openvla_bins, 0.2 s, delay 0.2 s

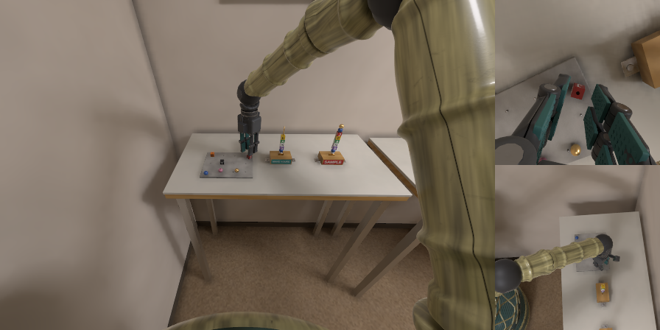R 7 -71 794, 0 79 62, 73 42 -53, 30. Camera 497, 0 -78 -62

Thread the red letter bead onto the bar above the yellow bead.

128 128 128 128 128 128 67
